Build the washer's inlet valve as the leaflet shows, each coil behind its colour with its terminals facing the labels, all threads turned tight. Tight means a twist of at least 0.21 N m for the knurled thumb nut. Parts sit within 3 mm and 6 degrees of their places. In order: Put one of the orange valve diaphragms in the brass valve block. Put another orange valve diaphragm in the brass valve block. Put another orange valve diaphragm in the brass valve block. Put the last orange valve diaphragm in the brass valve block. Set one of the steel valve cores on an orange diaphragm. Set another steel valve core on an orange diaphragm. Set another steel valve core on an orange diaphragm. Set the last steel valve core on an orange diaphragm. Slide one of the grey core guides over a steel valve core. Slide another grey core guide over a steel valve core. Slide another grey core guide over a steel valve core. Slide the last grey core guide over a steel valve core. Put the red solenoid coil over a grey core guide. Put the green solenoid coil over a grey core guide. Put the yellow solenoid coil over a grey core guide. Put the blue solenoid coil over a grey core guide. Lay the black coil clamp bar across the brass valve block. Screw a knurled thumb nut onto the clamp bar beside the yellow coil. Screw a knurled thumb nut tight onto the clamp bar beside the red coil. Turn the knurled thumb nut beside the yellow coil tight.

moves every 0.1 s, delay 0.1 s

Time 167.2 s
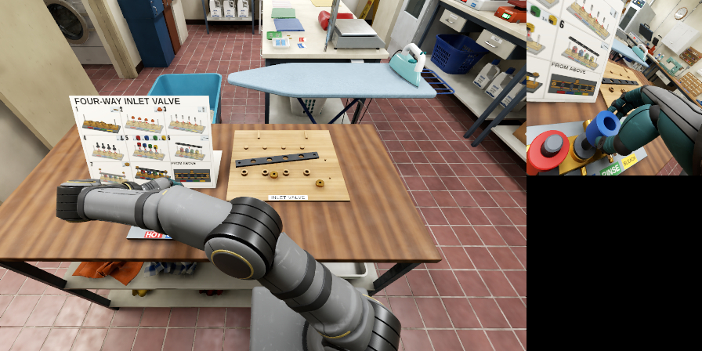C549 R434625337499597523574485566035t513515604i521563605m505562605e491572284

R501525500
R501520500
R501513500
hold
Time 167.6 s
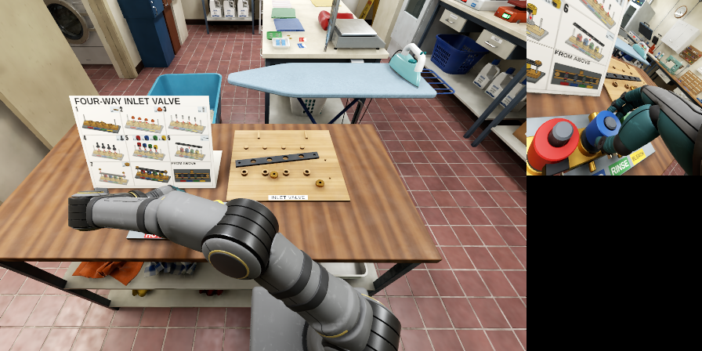C549 R434633337500597523574485565035t513515604i521563605m505562605e490574285

hold
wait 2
Rt501507499i499497500m500497499
R501498501t500499500i500499500m500499500
Ri500501500m500501500
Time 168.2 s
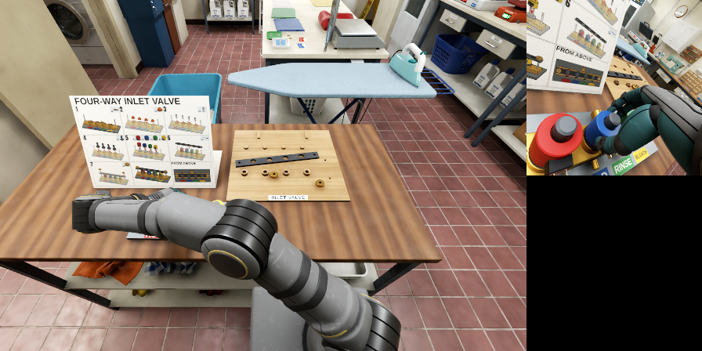C549 R434634337499597523574485565036t513514604i520564605m505562605e490574285

Rt500499500i500502500m500502500
Rt500499500i500503500m500503500
R501497500t500498500i500503500m500503500
R501488500t500494500i500505500m500507500
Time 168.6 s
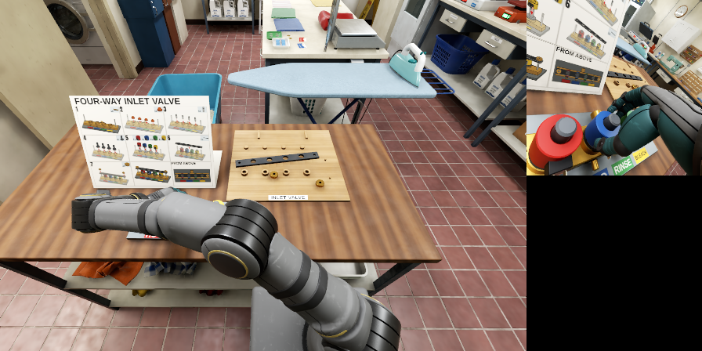C549 R434634337499597523574485565040t513512604i520566605m505564605e490574285

R502477501500499500500t500495500i500505500
R509465507499497500500t500497500
R519461516498493500500m501502500
R536470530497487500500
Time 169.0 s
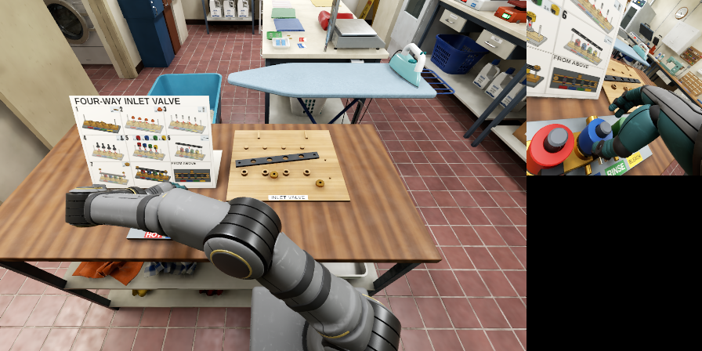C549 R435627338499597523573485566050t512508604i521571605m505571605e491572284

R551484543496482499500
R562499552495479499500
R567508556495477498500
R569513557495476498500
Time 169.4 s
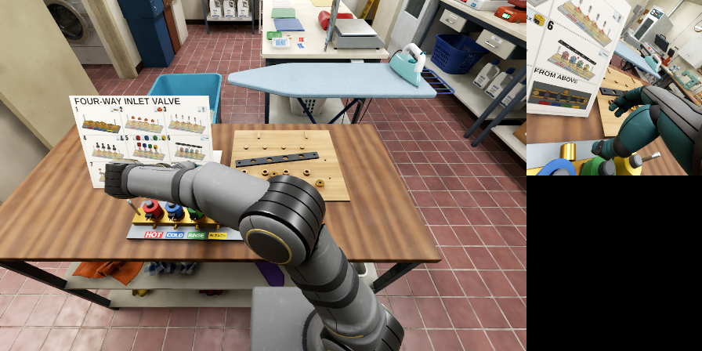C549 R449622350496598518560488579051t513507604i521571605m506571605e503562285

R569515557495476498500
R569517557495476498500
R568518557495476498500
R568520557496476497500e531499518
